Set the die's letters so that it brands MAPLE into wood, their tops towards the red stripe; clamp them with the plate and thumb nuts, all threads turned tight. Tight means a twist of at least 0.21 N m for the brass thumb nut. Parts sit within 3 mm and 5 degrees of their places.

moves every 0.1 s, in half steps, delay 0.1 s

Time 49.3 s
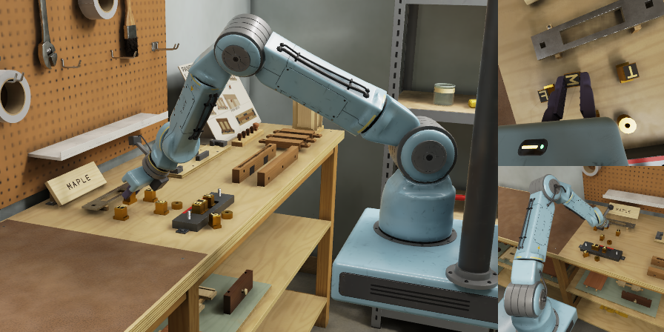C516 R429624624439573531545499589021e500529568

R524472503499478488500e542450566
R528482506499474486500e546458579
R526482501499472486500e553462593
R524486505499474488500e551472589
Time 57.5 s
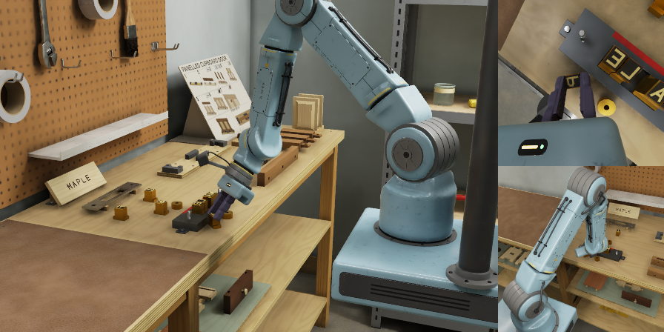C516 R479632599445579472454500589021e529514610

R500492500
R500480500
R500456500
R500438500504496500500e545454483
R498440504520480501500
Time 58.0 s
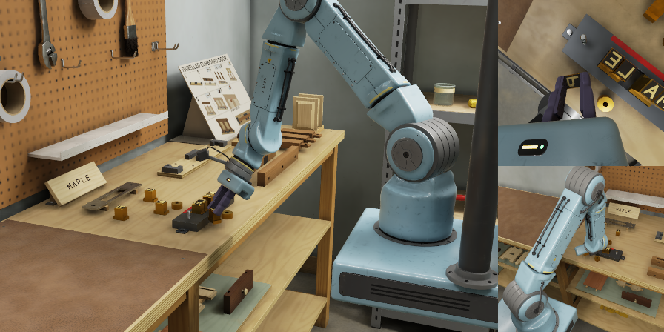C516 R479626599445579472454499589021e535508607

R494454508538462502500
R491474510550446501500
R491488510556436499500
R491496510556430497500
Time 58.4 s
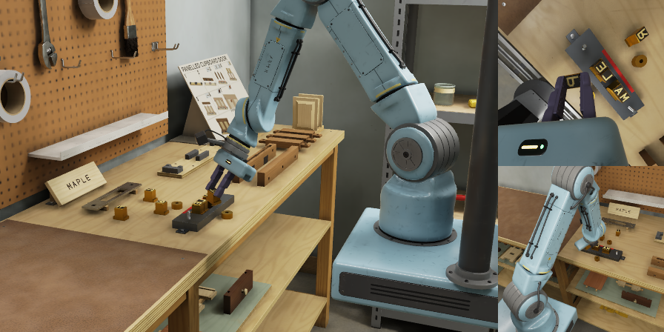C516 R478617600452586481428475565021e538501599

R492498508554428493500
R493500510555426491500
R496500508551424489500
R496502508547424485500
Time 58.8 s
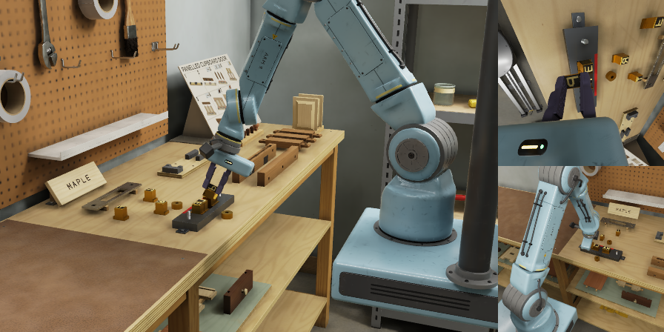C516 R477617602464593495407464504021e532500587

R498504508547422481500
R500504508543422476500
R502504508540422474500
R499504510538422472500
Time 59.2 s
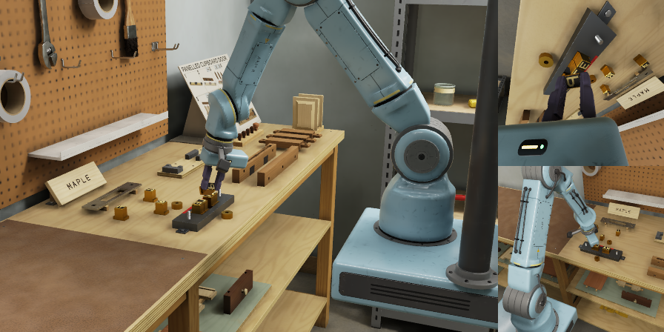C516 R476617604478597510420487441021e525501572

R501506512536420468500
R503504512532422464500
R505504512528422462500
R505504514524424459500
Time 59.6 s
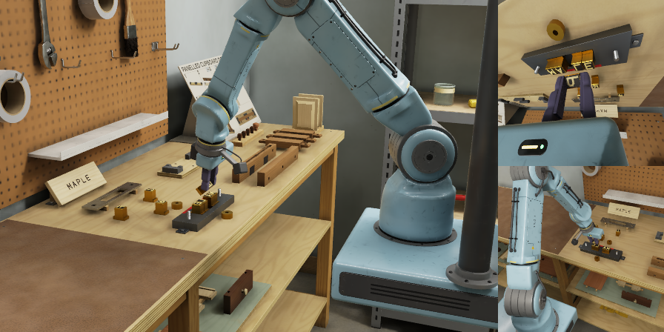C516 R476618607490597524462518409021e520505563

R505504516523422455500
R503500518521424453500
R505500518519426451500
R503498520515428447500e479524483
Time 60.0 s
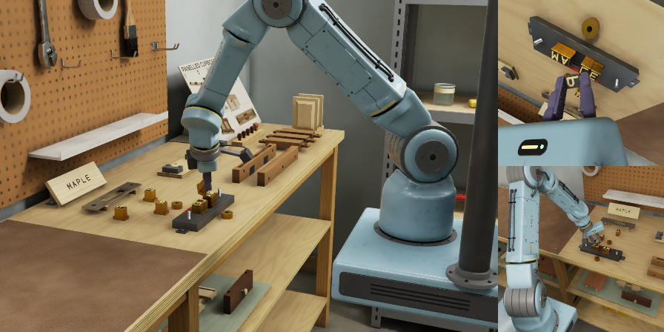C516 R477619611505592540534536413021e514510557

R503498520511430445500e479524487
R501498518507434446500
R501496516507442450500
R499496514504458460500
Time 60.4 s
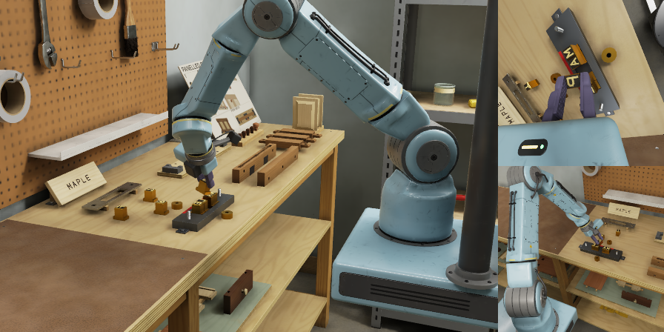C516 R478618615517583553583516447021e510515555

R499498510502470470500
R500500506501484484500
R500502502500494494500
R500506500
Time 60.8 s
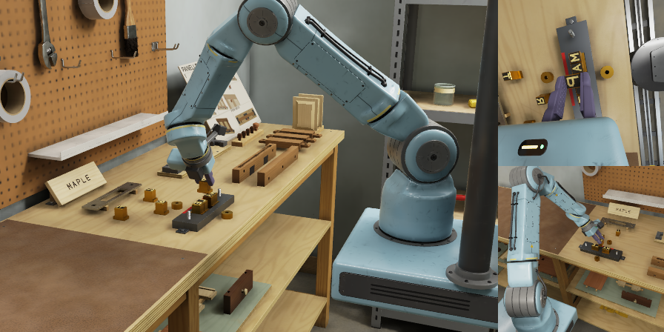C516 R478618617522579558593500464021e509516556

R500510500
R500508500500500500500
R500504500
R500502500
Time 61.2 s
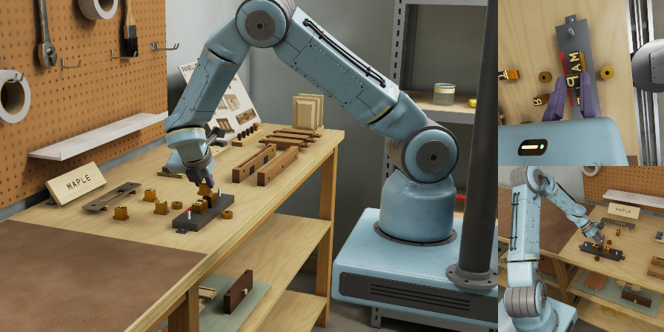C516 R478620617522579558594500465021e508518556

hold
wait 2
R500500498
R500502498
R500506498500500498500
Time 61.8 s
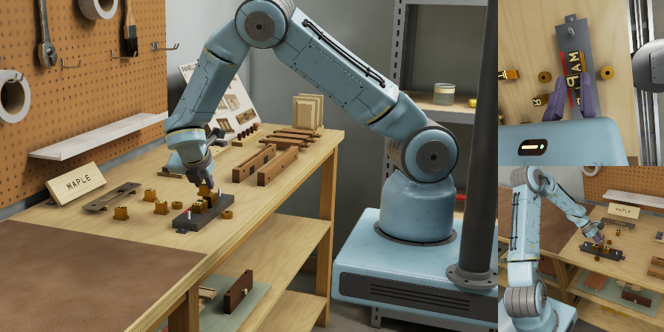C516 R478620617522579558594500465021e508518555

R500508500
R500510500502500498500
R500510500
R500512498500500500500
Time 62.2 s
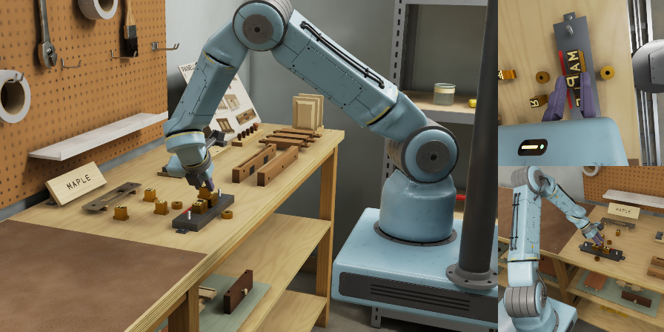C516 R478622617523578558594499465021e506520555

R500510500
R500510500
R500510500
R500510500
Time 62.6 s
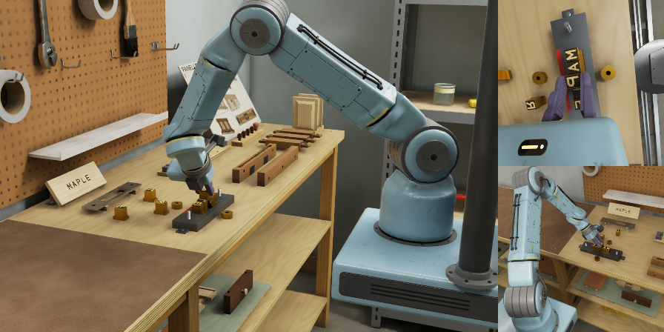C516 R478625616523578558594499465021e505521555

R500510500
R500512500
R500512500
R500510500
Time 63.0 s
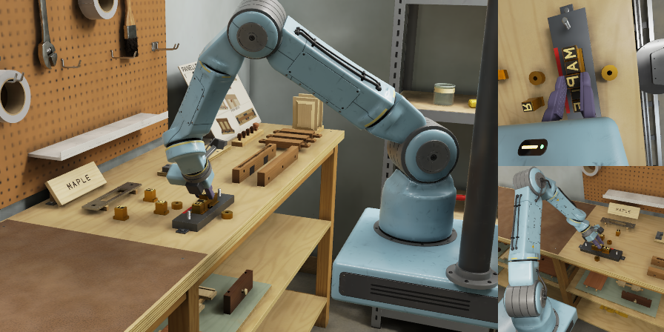C516 R478627616523578558594499465021e503523555

R500510500
R500508500
R500506500
hold
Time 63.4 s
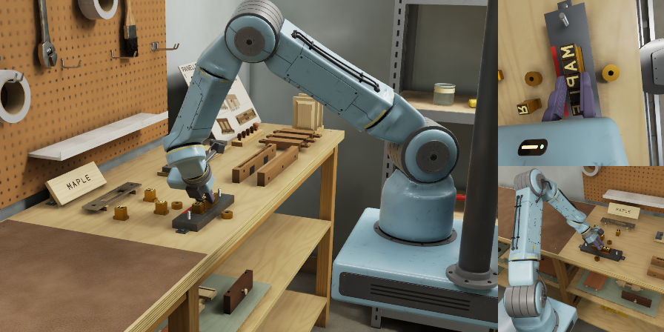C516 R478629616523578558594499465021e503524555

hold
R500500500500500500500
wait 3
R500500500500500500510
R500500500500500500508
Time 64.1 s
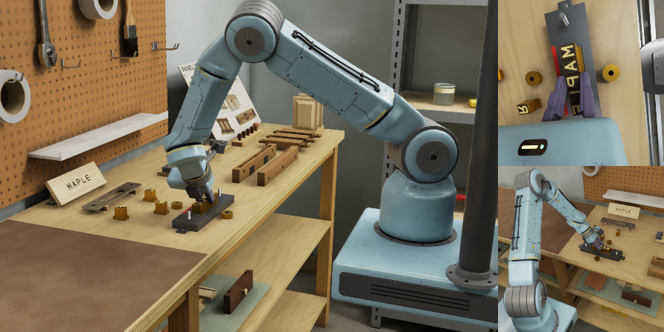C516 R478629616523578558594499465021e503524555

hold
hold
hold
hold
R502494500
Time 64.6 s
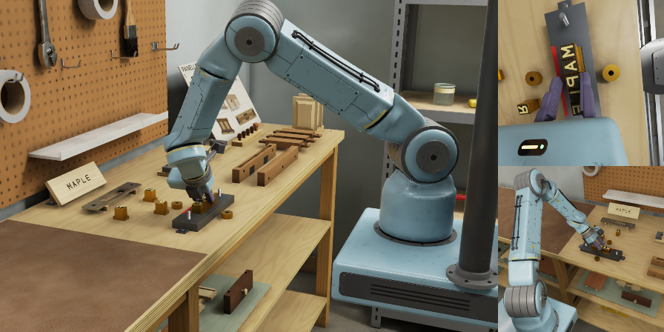C516 R478629616523578558594499465029e503524555

R502488500
R492474504496500500500
R473468509492500504522
R439476523481500511500
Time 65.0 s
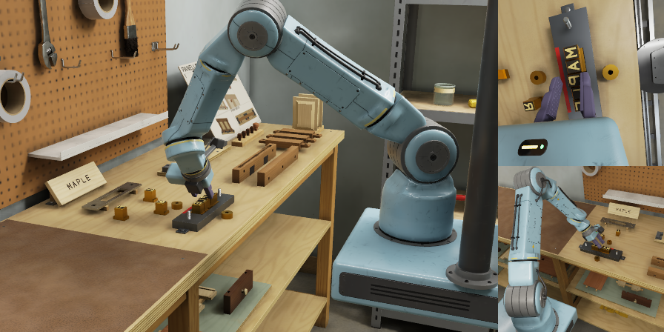C516 R475624617522580556593499465033e505521558

R406490531471498514500
R385498542465498518500
R383502541465498520500
R385502542467500520500
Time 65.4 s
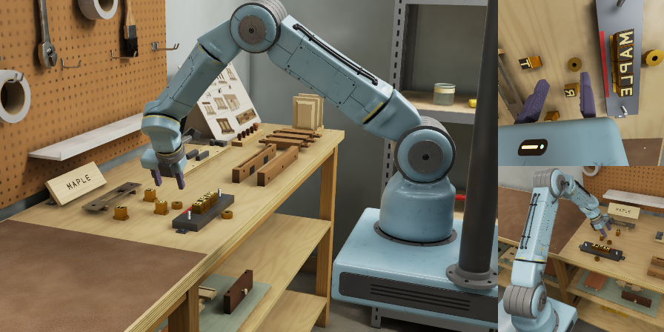C516 R453623625510593536594503466051e505525579

R394502538467500518500
R408502533471498516500
R418504529475498515500
R424506526477500513500
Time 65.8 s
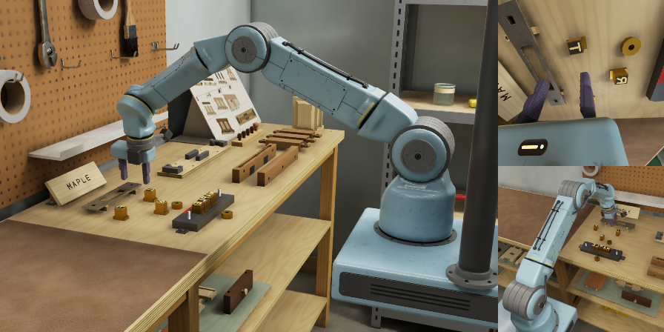C516 R432623633499599515594506465051e501540596

R435514522481500511500
R451526517485500509500
R471528510490500507500
R486526505
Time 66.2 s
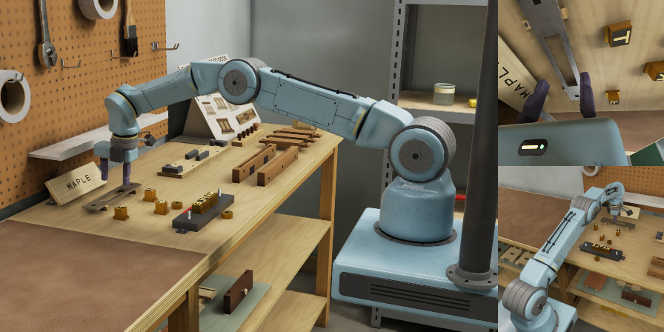C516 R421627637492600504593509465051e498558603

R496518500
R498510498
R500504500
R500504500
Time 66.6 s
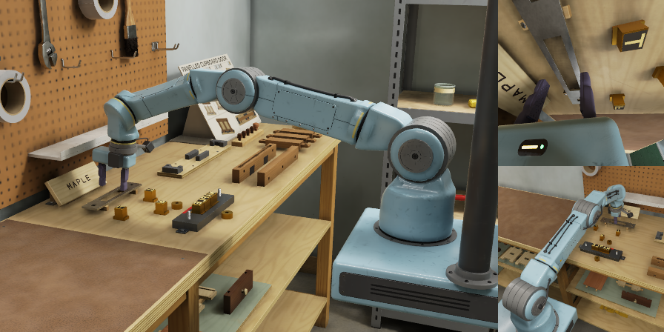C516 R421629637492600503593509465051e497560603

hold
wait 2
R500502502
R500506502500498500500
R500512500
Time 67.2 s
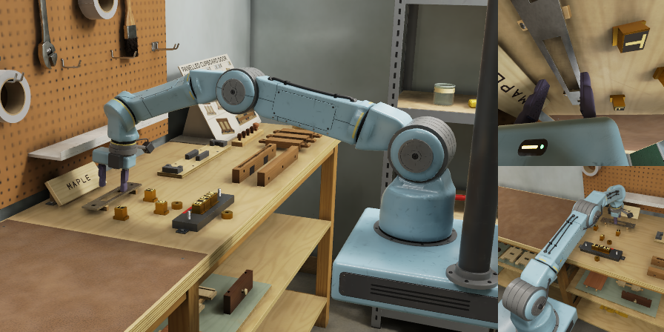C516 R420630637492600503593509465051e497561603

R500518500
R500522500
R498520502498500500500
R498514502
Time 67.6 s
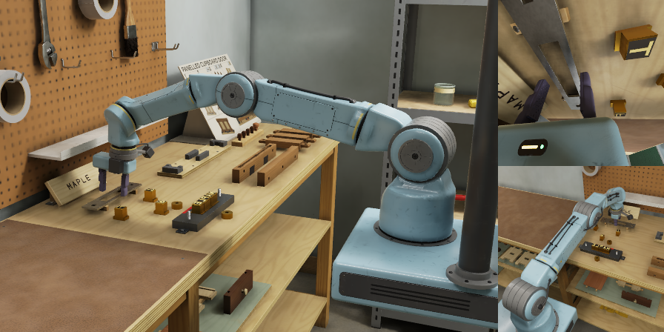C516 R420634637492600503593509465051e497564603

R498508500500500500480
R498502500
R496500502
R498500502
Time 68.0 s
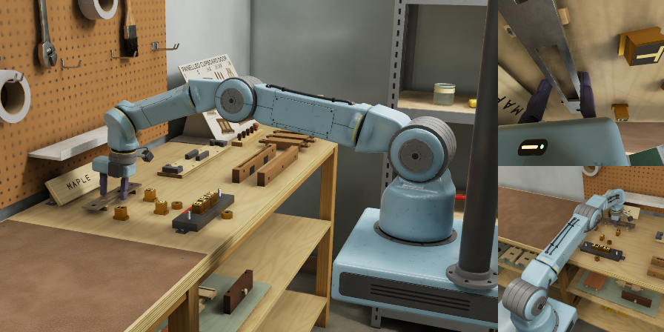C516 R420636637492600503593509465044e496566603

hold
hold
R500492500
R502480500
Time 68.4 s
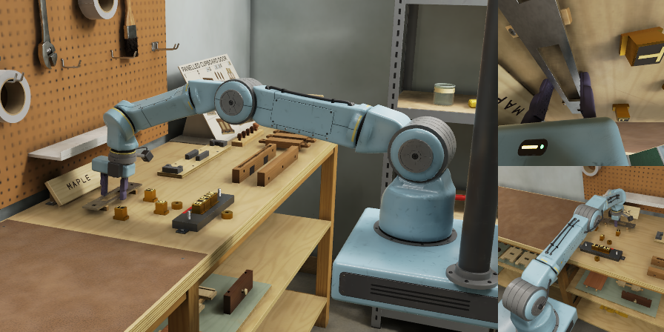C516 R420635637492600503593508465043e496566603

R510458497
R523444491
R539454486
R551476481
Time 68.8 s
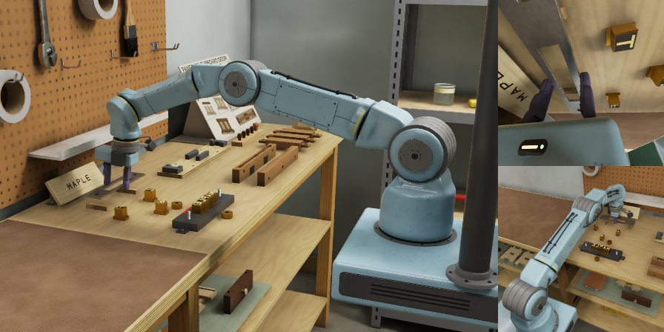C516 R425626635492600503593509466043e500551603

R557484477
R563486476
R578492472
R590496469
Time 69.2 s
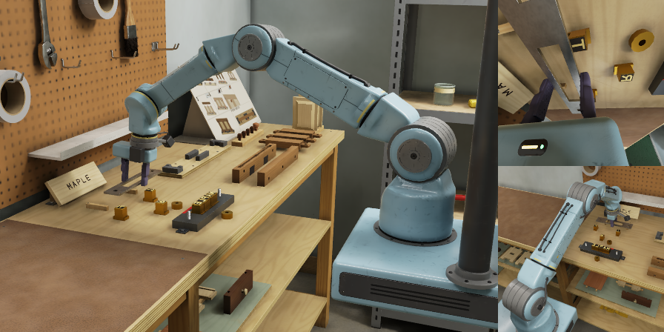C516 R439624630492600503593509465043e508532602

R598496463e547420483
R609498458
R613498458
R610498460
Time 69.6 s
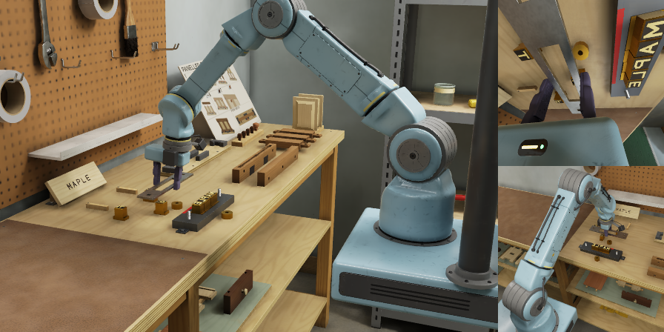C516 R462624621491600503593509465043e519516598

R594498465
R574500472
R547500483
R525500491
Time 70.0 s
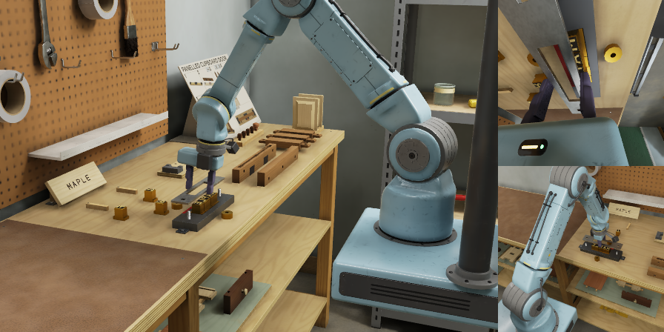C516 R478624615491600503593509465043e527508596

R510502497
R504504500
R500504500
R500504500
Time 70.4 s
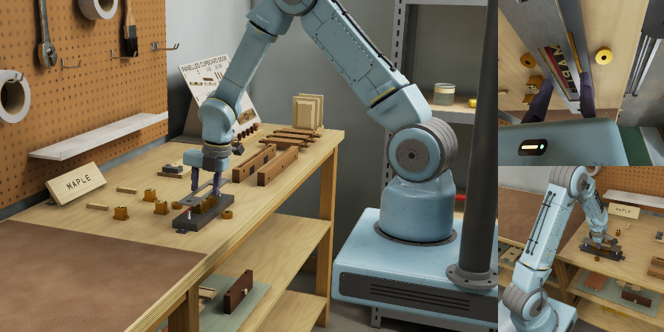C516 R480625615492600503593509465043e527508596

R500502500
R500502500
R500502500
R500502500
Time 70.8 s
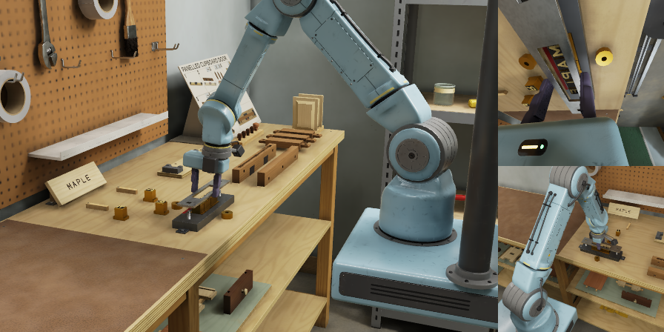C516 R480626615492600503593509465043e527508596

hold
R500500500
hold
R500500500
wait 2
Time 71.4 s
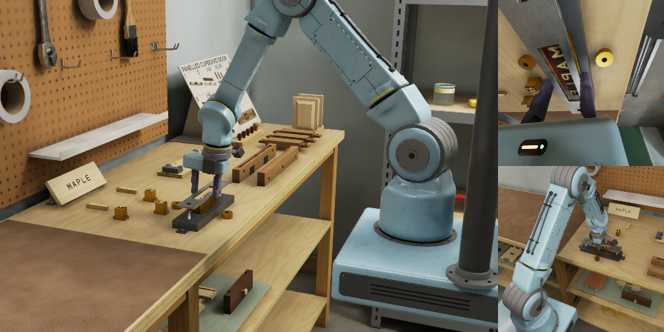C516 R480626615492600503593509465043e526508597

hold
R500498500498500498500
R500498500496500494500
R500502500497500490500
R500506500497500490500
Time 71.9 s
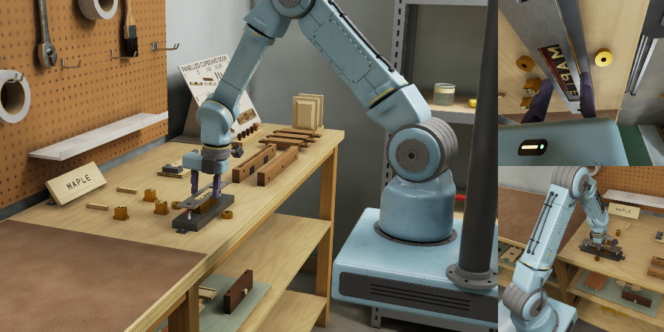C516 R480627615496600501594504465043e525510597

R502508500496500494500
R502510500
R500510500
R500510500
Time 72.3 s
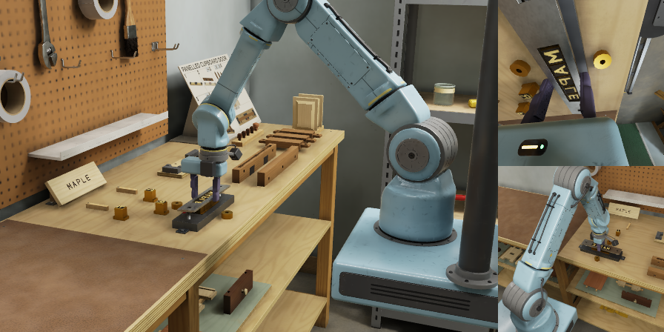C516 R480629615499600499594500465044e524512598

R500510498
R500516498
R500520498
R498500500500500500500
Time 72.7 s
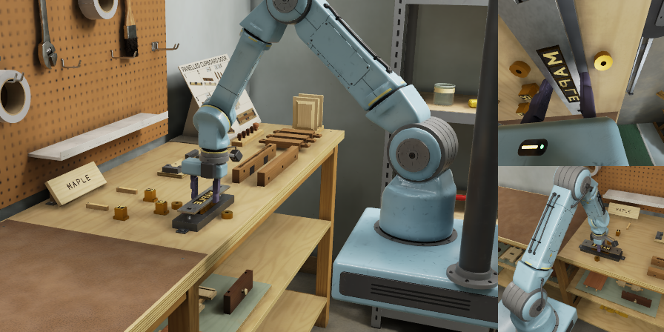C516 R480630615498600500594502465044e523512599

R500498500500498498500
R500498500
hold
hold
hold
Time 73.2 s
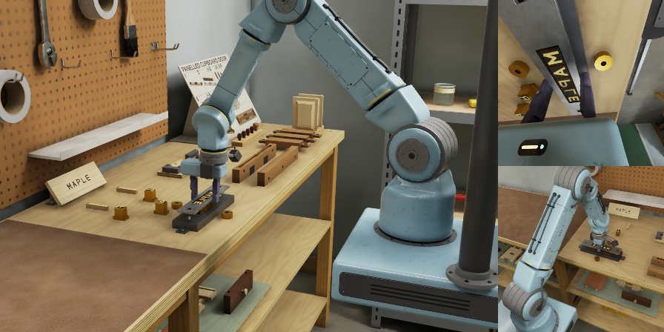C516 R480630615499600500594501466043e523512598

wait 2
R500494500
R500490500
R500488500
R500488500
R500490500
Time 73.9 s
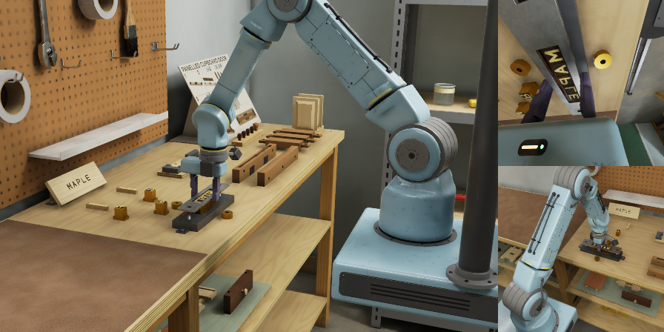C516 R480628615499600500594501466043e524511598

R500494500500500498500
R500496500
hold
hold
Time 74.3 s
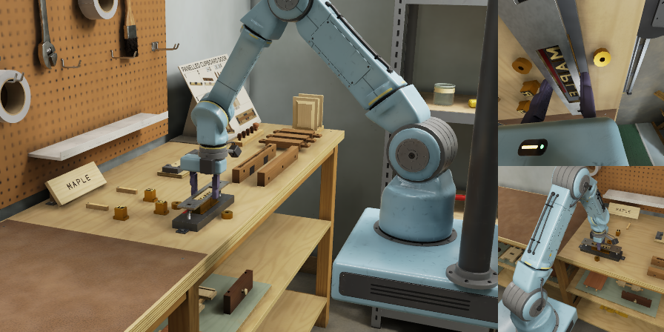C516 R480627615500600499594500466043e525510598

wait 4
R500500498
R500504498498502500500
R500506498
R500508498
